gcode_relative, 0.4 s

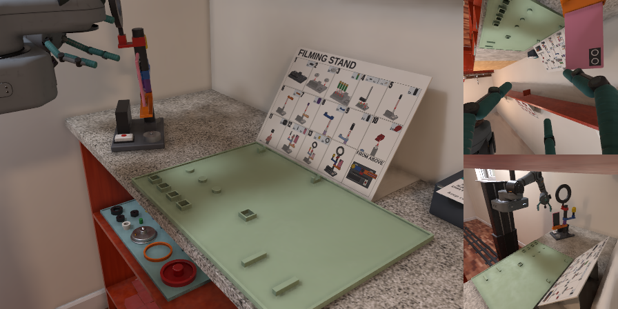R 338 188 1189, 64 -73 -23, 53 64 -56, 114. Camera -2 -810 1386, 52 74 -43, 82 -57 -1

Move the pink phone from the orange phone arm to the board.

G91 G1 X27.7 Y36.4 Z-39.9 A-19.3 B2.3 C17.1 S113.8
